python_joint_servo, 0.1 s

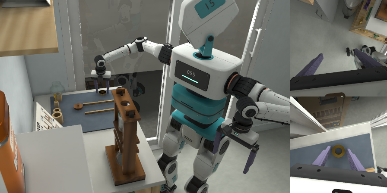R joints 115 112 -130 88 72 -78 -61, 192 -682 31, -13 -12 -98, -69 73 0, 66. L joints 141 83 -124 124 -76 101 -139, 329 369 267, 0 0 -100, 0 -100 0, 128. Torso joints 385. Base. Camera 1129 646 1042, -60 -58 -54, -72 69 5
right.servo_j([2.008, 1.956, -2.267, 1.527, 1.256, -1.362, -1.068])
right.gripper.move(0.066)
left.servo_j([2.453, 1.444, -2.157, 2.164, -1.323, 1.755, -2.430])
left.gripper.move(0.128)
torso.move(0.385)
base.move(0.000, 0.000, 0.000)

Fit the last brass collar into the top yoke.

right.servo_j([2.008, 1.958, -2.267, 1.528, 1.255, -1.359, -1.068])
right.gripper.move(0.026)
